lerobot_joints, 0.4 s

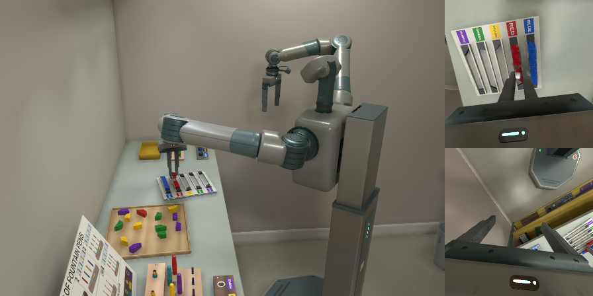R joints -18 132 29 116 -52 78 -141, 470 -359 304, 0 0 -100, 0 100 0, 128. L joints 100 29 -110 83 -79 76 -167, 692 184 66, 0 0 -100, 61 79 0, 19. Torso joints 648. Base. Camera -452 1459 886, 52 -77 -38, -83 -56 0
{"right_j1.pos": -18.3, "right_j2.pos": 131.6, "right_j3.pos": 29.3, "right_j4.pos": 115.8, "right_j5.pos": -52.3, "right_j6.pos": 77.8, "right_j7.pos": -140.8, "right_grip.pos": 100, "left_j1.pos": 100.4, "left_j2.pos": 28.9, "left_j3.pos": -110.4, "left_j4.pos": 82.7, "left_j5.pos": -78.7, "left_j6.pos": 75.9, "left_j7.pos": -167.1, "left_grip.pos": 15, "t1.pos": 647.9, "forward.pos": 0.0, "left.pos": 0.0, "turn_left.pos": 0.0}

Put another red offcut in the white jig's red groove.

{"right_j1.pos": -18.3, "right_j2.pos": 131.6, "right_j3.pos": 29.3, "right_j4.pos": 115.8, "right_j5.pos": -52.3, "right_j6.pos": 77.8, "right_j7.pos": -140.8, "right_grip.pos": 100, "left_j1.pos": 99.0, "left_j2.pos": 28.8, "left_j3.pos": -110.8, "left_j4.pos": 82.8, "left_j5.pos": -79.8, "left_j6.pos": 74.7, "left_j7.pos": -166.7, "left_grip.pos": 0, "t1.pos": 647.9, "forward.pos": 0.0, "left.pos": 0.1, "turn_left.pos": 0.0}
